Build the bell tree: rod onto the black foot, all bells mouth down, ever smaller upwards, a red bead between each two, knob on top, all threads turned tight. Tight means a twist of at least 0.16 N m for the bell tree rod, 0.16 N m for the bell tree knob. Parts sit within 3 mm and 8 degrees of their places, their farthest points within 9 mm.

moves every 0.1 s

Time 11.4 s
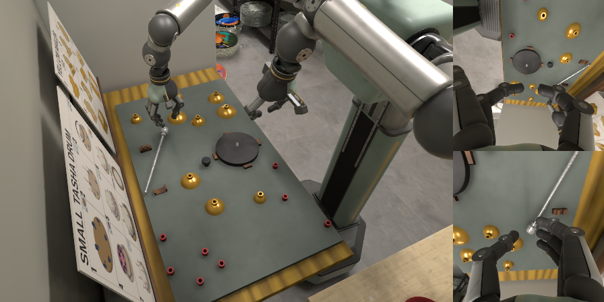C547 R450666443497600501408498460029t500475645i523521646m500521646r477521646e500575496 L526628402487596523413500452019t500522629i523398630m500486631r477398630e578568328

R488512508500518501500t500501500i500501500m500501500r500501500 Lt500496500
R489513507500516501500t500501500 Lt500496500
R492520506500512500500 Lt500500499m500502499
R495526504500507500500 Lt500497498i500501501m500506497r500501501
R497524503500503501500 Lt500498500i500499499m500500501r500499499
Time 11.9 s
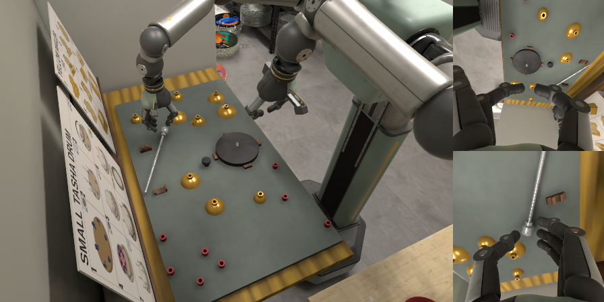C547 R444675446497600503401497484027t500477644i523522646m500522646r477522646e499583493 L526628402487596524412500452014t500518629i523398630m500487630r477398630e578568328

R499516502499501501500 Lt500498499i500500499m500502499r500500499
R501507501 Lt500499501i500499499m500497502r500499499
R502501501500500500500 Li500498498m500498501r500498498
Li500496496r500496496
Lt500499500i500497497r500497497
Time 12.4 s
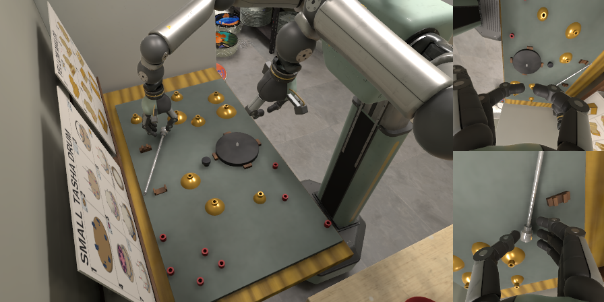C547 R443681447496600502401497486027t500477644i523522646m500522646r477522646e498586493 L526628403487596524412500452012t500516629i523400631m500487631r477400631e578568328

Li500497497r500497497
hold
hold
R502499501
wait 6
R502498502
hold
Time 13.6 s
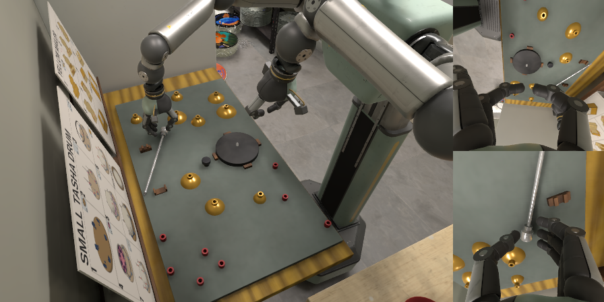C547 R444681447496600502401497486027t500477644i523522646m500522646r477522646e498586494 L525628402487596524412500452011t500516629i523400631m500487631r477400631e578568328

hold
R502499501
hold
R501500501
R501505500
R502510499
R501513499
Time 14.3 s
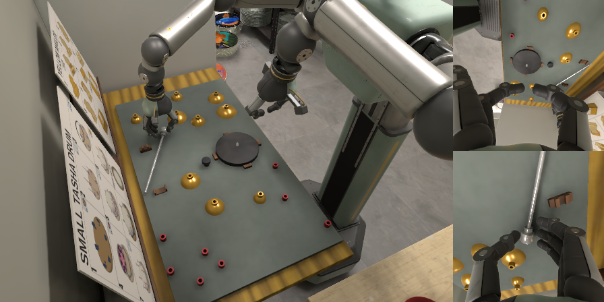C547 R444683446496600502401497486027t500477644i523522646m500522646r477522646e498587493 L526628402487596524412500452011t500516629i523400631m500487631r477400631e578568328

R501515500
R501514501
R501511502
R502505501e501503495
R504500500500501501500e500497498
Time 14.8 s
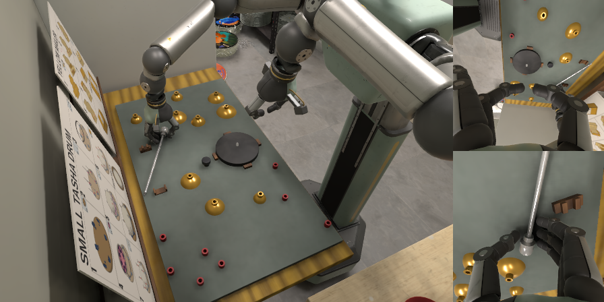C547 R444690446496600502401497486027t500477644i523522646m500522646r477522646e498591492 L525628402487596524412500452011t500516629i523400631m500487631r477400631e578568328

R507498500500502501500e500499501
R508499501500502500500e499502502
R509500501500502500500e500500501
R509499500500502500500e499500502
R509499500500503500500
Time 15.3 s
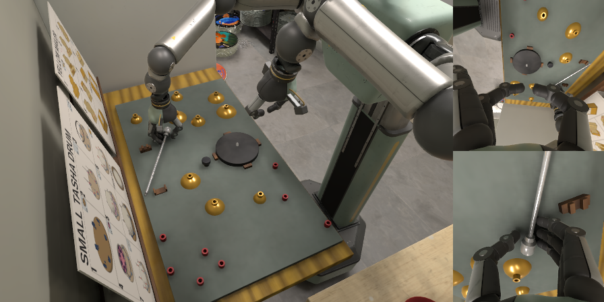C547 R447689445496600503401496489027t500477644i523522646m500522646r477522646e498590495 L525628402487596524412500452011t500516629i523400631m500487631r477400631e578568328

R509499500500503500500
R509499497500504500500
R507499495500505500500i500499500m500499500r500499500
R504500492500506499500t500504500i500496500m500496500r500496500
R500500489500508500500
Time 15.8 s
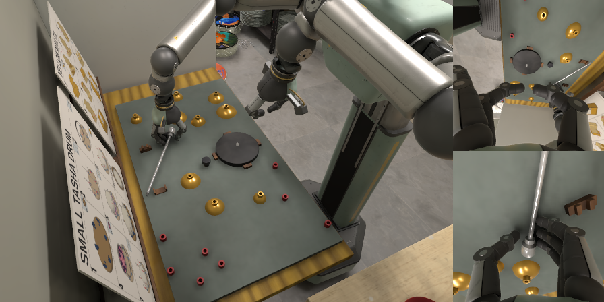C547 R450689443496600503400496498026t500477644i523521646m500521646r477521646e498591494 L526628403487596524412500452011t500516629i523400631m500487631r477400631e578568328

R499500487500509500500i500496500m500496500r500496500
R498499487500508500500t500500501i500499500m500500501r500500501
R498499488500508500500t500504499i500498500m500498500r500498500
R499500489500508500500t500502500
R499500491500507500500t500504499m500497499r500497499
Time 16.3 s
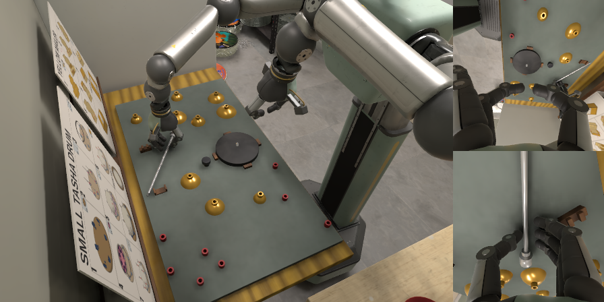C547 R449690436497600504401497514018t500481644i523517646m500517647r477517647e500594483 L526628402487596524412500452011t500516629i523400631m500487631r477400631e578568328

R499499494500505501500t500500501m500499500r500499500
R501498497t500502500i500499500m500499500r500499500
Rt500506498i500497499m500497499r500497499
R501499502499500500500t500499500i500500501m500501500r500500501
R501499502i500501500m500501500r500501500
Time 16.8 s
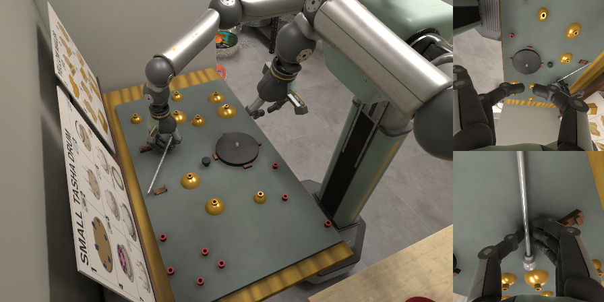C547 R448690434497600504402496518013t500484644i523515646m500515646r477515646e501595480 L526628402487596524412500452011t500516629i523400631m500487631r477400631e578568328

hold
hold
hold
hold
hold
